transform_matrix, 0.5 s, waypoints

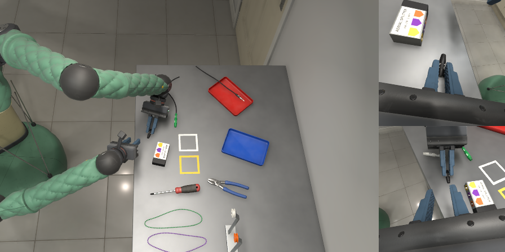R 659 443 95, -36 72 -59, 77 59 24, 30. L 624 552 16, 47 -63 -62, -81 -59 0, 12. Camera 1290 106 1505, -34 35 -87, 62 78 7
right matrix: -0.523 0.772 -0.361 0.659 0.371 0.588 0.719 0.443 0.768 0.242 -0.594 0.095; gripper: 0.030
left matrix: 0.368 -0.805 0.465 0.624 -0.505 -0.593 -0.627 0.552 0.781 -0.004 -0.625 0.016; gripper: 0.012

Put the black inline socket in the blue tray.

right matrix: -0.523 0.772 -0.361 0.658 0.371 0.588 0.719 0.443 0.768 0.242 -0.594 0.096
left matrix: 0.394 -0.769 0.504 0.650 -0.476 -0.640 -0.604 0.576 0.786 -0.002 -0.618 0.064; gripper: 0.000
